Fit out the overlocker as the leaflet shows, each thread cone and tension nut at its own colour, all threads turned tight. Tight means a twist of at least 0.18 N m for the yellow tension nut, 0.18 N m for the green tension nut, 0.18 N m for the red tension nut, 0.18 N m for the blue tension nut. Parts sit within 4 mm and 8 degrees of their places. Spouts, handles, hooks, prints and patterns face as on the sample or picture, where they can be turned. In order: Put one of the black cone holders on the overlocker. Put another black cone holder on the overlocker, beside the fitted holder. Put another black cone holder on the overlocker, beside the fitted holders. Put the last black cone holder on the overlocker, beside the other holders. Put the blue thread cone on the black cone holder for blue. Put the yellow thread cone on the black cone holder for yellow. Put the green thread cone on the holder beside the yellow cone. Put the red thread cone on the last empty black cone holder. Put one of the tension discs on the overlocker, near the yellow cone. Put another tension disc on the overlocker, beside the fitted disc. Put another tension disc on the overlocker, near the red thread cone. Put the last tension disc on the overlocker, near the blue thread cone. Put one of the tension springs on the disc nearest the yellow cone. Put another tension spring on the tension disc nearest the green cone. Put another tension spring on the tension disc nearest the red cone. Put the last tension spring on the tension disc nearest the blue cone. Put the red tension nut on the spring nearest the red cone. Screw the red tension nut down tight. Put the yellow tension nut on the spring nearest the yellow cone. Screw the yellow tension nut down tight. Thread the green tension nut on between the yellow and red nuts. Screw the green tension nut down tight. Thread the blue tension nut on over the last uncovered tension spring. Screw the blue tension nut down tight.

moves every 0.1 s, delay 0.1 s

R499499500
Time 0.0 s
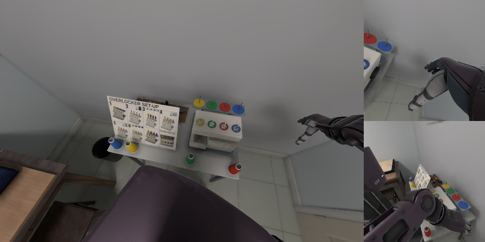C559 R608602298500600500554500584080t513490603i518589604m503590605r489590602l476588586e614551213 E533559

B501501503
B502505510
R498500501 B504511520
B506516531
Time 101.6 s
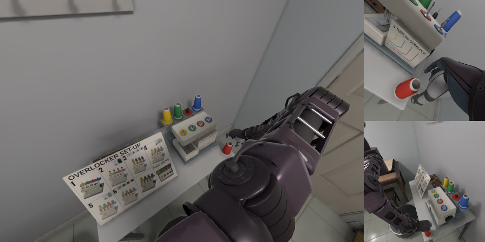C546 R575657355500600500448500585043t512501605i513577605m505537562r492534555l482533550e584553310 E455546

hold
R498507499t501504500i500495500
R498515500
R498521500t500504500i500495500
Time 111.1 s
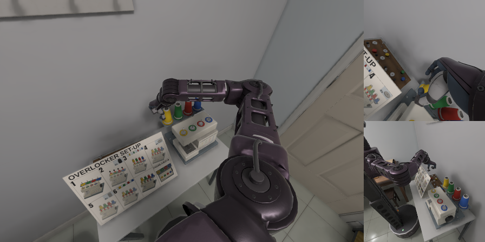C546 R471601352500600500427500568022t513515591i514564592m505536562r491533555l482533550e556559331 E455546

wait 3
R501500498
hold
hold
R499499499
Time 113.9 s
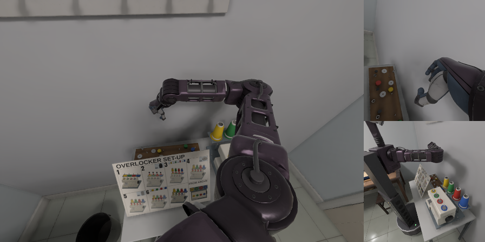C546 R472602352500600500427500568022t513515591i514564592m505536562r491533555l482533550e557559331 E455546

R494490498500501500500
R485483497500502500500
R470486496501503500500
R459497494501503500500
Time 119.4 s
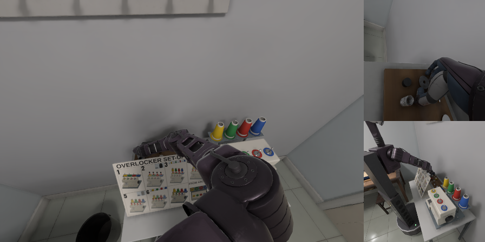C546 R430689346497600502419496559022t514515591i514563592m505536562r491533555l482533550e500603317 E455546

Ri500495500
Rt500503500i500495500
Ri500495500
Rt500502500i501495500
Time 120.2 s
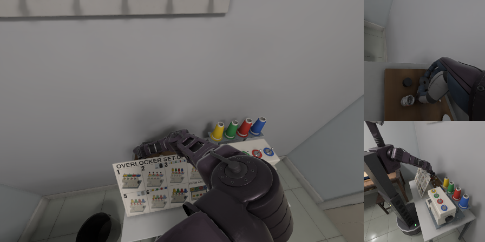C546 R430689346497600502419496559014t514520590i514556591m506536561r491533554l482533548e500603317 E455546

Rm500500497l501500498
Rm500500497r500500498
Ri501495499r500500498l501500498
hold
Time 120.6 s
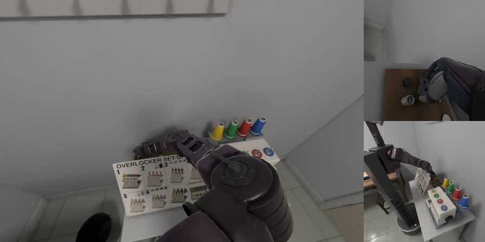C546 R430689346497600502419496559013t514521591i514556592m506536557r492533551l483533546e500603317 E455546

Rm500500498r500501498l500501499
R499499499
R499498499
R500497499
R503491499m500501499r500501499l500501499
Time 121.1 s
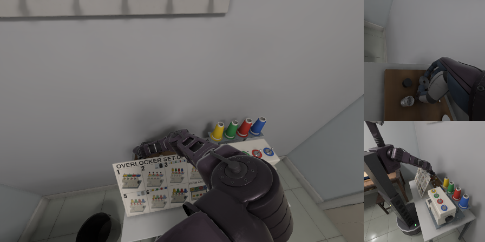C546 R430688346497600502419496559013t514521591i515557592m506536555r492534550l482534545e501603317 E455546

R507481499500499500500
R516468498500498500500
R526456497499497500500
R536450498499496500500
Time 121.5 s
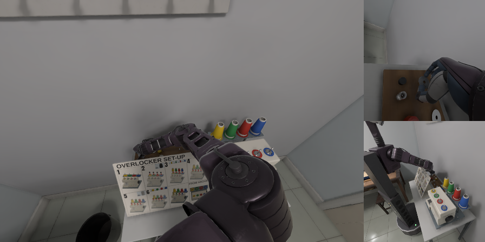C546 R435678345497600502418496557013t514521591i515557592m506537555r492535549l482535544e512597324 E455546

R542449499499496500500e554463526
R546454501e554463519
R549459503499499500500
R554466505498501500500
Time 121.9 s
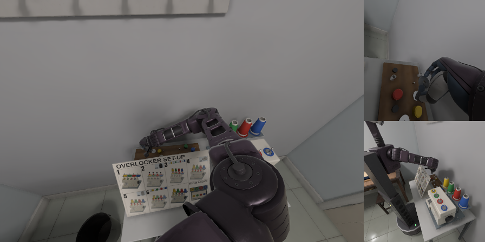C546 R454659346496600501416496554013t514521591i515557592m506537555r492535549l482535544e532584332 E455546

R558472505
R560477502
R561480498499499500500
R560481492499498500500
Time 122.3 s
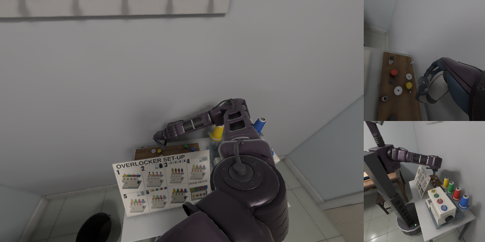C546 R474651347496600500416497555013t514521591i515557592m506537555r492535549l482535544e553574330 E455546

R560481487499496500500
R560480483499496500500
R559480481500496500500
R558478480500496501500
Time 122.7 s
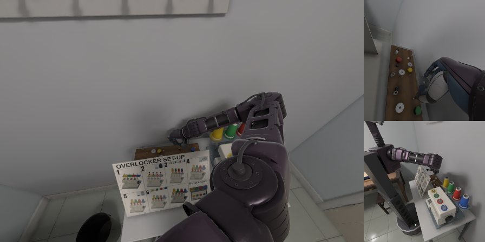C546 R496644342496600499414496551013t514521591i515557592m506537555r492535549l482535544e572562321 E455546

R557477479
R555476479499500500500e537464458
R554475479499502500500
R553474479499504500500
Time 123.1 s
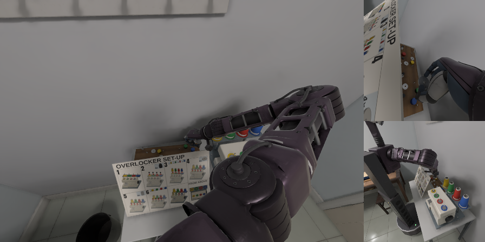C546 R517634335495600499414496550013t514521591i515557592m506537555r492535549l482535544e587548306 E455546

R554474478498506500500
R554478479498506500500
R556483479499505500500
R558490480499502500500t501502499i501494497
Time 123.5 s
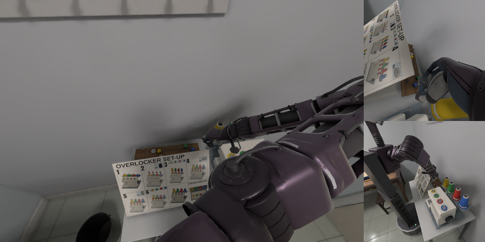C546 R541625326494600499418496557013t514521591i515557592m506537555r492535549l482535544e592530290 E455546

R559497480499500500500
R551505484499498500500
R539510488499497500500
R523509493
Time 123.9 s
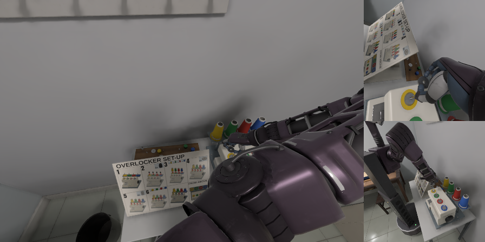C546 R560627320493600498416496555014t515521591i515556592m506537555r492535549l482535544e591523285 E455546

R509505496499498499500
hold
hold
hold
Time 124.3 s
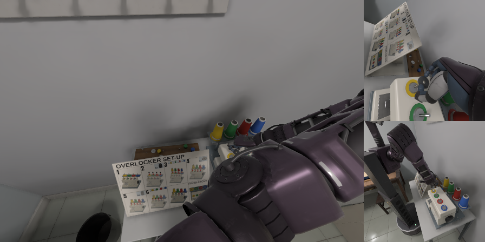C546 R561627319494600497416497554014t515521591i515556592m506537555r492535549l482535544e591524285 E455546

hold
hold
R498500501
R497500502
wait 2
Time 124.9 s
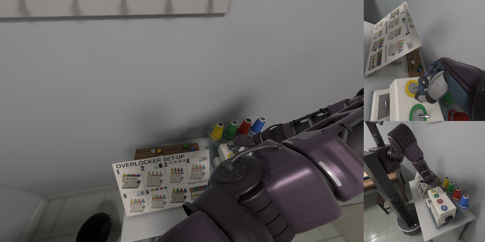C546 R561627320494600497416497554014t515521591i515556592m506537555r492535549l482535544e590524286 E455546

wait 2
R498502499496500500500
R498503499492500500500
R499504500493500500500
R499504501
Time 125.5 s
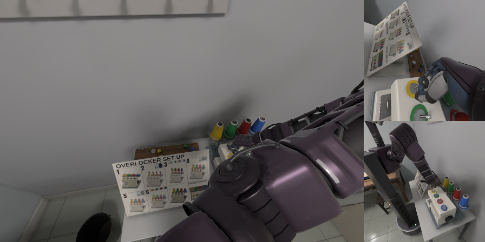C546 R561628320494599491416500554014t515521591i515556592m506537555r492535549l482535544e588523291 E455546

R499503500
R499503499
R499503499
R498503500
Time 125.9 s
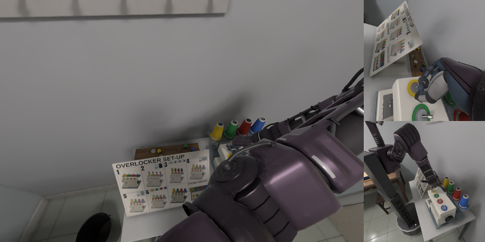C546 R561630319494599489416500554014t515521591i515556592m506537555r492535549l482535544e588525291 E455546

hold
Rt498502499
R499500500
hold
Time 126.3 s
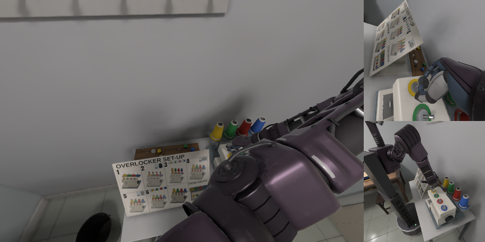C546 R561630319494599489416501554014t515520591i515556592m506537555r492535549l482535544e589525291 E455546

hold
R499503500499500501500
R499507500497500502500
R499515500496500502500
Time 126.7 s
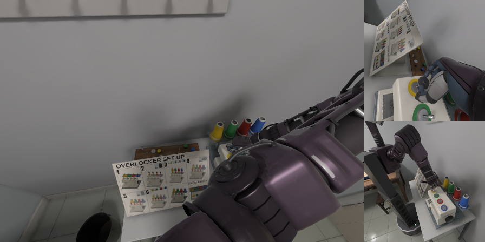C546 R561631320493599489416500554014t514520591i515556592m506537555r492535549l482535544e589526293 E455546

R499520500496500502500
R498519500
R499513500
hold
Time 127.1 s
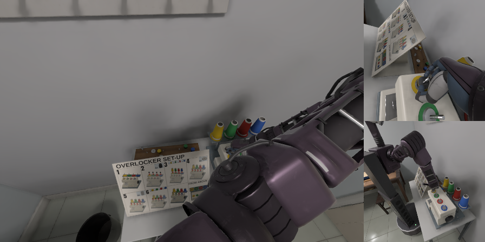C546 R561638319490598485416500554014t514520591i515556592m506537555r492535549l482535544e589532296 E455546

hold
R498500500t500503498i500496498
hold
hold
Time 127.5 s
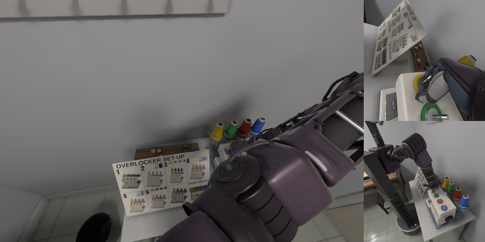C546 R561639320491598485416500554014t514520591i514556592m506537555r492535549l482535544e589533297 E455546

Rt500501499i500498499
R499500500500499500500t500500501i500499500
R499500500500498500500t499497500i500502500
R499500500500498500500t499495500i500504500
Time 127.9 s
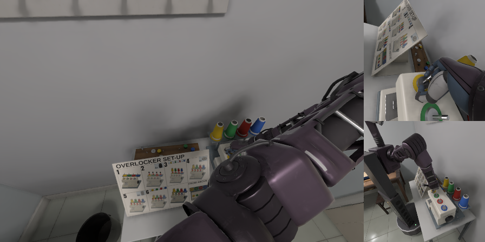C546 R561639320491598485415500553014t514520591i514556591m506537555r492535549l482535544e589533297 E455546

R499500500500498500500t499493500i499508500m500500502r500500501l500500501
R498498499t500496500i499506500m500499504r500500503l500500502
R497489500500501500500m500500505l500498504
R494479500500505500500t500501499m500500505r500500503
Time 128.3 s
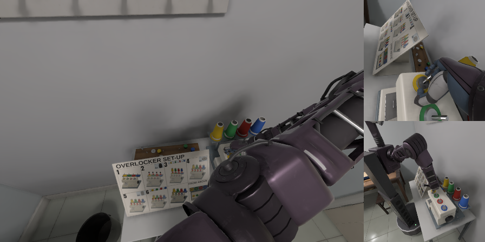C546 R561638319491598484414500552023t513514591i513563592m506537558r492535552l482534546e589532297 E455546

R489472502500506500500m500500504
R483471503501506499500r500500502l500500501
R473470506501507499500l501500502
R463471510502508499500
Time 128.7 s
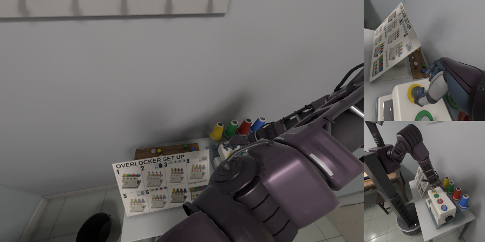C546 R555627321491599486419501559022t513515590i513564592m506537562r492535554l482533549e587523292 E455546

R453482515502507499500r500499501
R448497520503505499500
R447513523503503499500
R449522525502502499500r500500501
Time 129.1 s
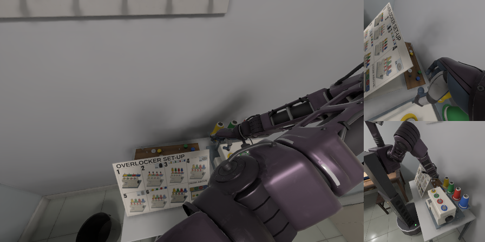C546 R538624328491599490424500565022t513515590i513564592m506537562r492534555l483533550e589527293 E455546

R449526524502502499500
R449526524502503498500
R447524523502504498500
R447523523502505498500
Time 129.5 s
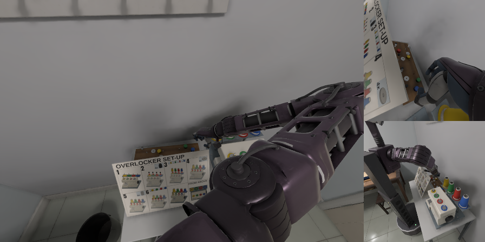C546 R518634337493599492426500567022t513515590i513564592m506537562r492534556l483533550e587549305 E455546

R447523522502506498500
R447523521502506498500
R447523520502507499500
R447524518503508499500
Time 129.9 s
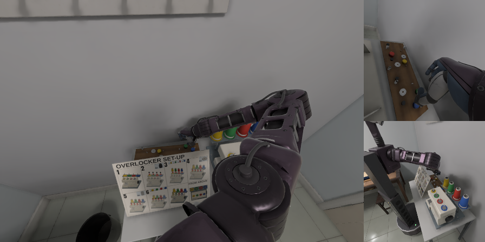C546 R499643345494600494431501573022t513515590i513564592m506537562r492534556l483533550e572562321 E455546

R447526515503508499500
R447528512503508499500
R448530510503508499500
R449532508503509499500
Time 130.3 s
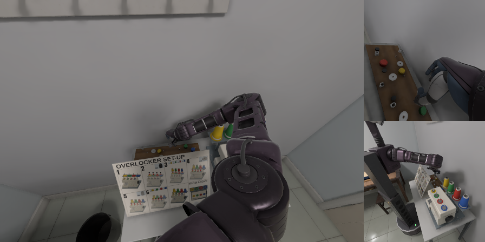C546 R479654351495600498439499580022t513515590i513564592m506537562r492534556l483533550e552573331 E455546

R451534507503509499500
R452536507502510499500
R454538508502510498500e441532495
R457538507502510498500e442531490
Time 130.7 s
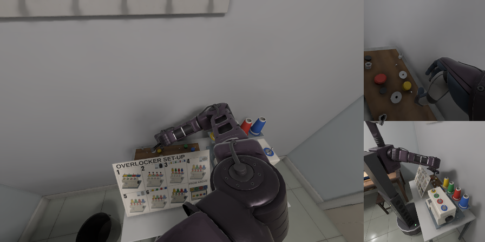C546 R461667354497600501450498586022t513515590i513564592m506537562r492534556l483533550e530586332 E455546

R466534505502508499500e452526487
R477527503501505499500
R489516502501503500500
hold
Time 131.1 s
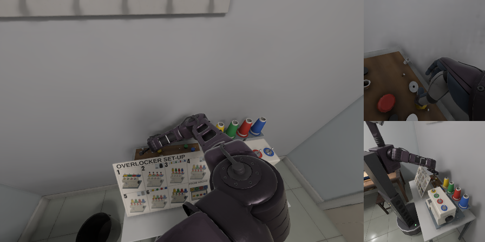C546 R450678356498600503457497590022t513515590i513564592m506537562r492534556l483533550e515594327 E455546

R500501499
hold
hold
hold
hold
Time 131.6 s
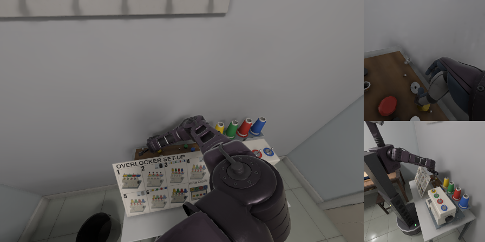C546 R450678356498600503457497590022t513515590i513564592m506537562r492534556l483533550e515594327 E455546

R501499499
hold
R501499499
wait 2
R501510498
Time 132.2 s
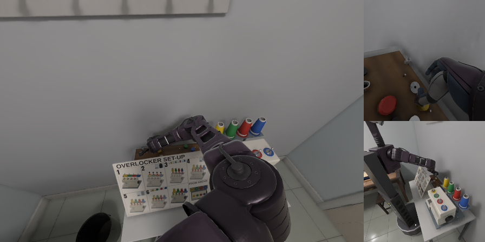C546 R451678356498600503457497590022t513515590i513564592m506537562r492534556l483533550e515594327 E455546

R501519498
R501525498
R500522499
R500514499500499499500
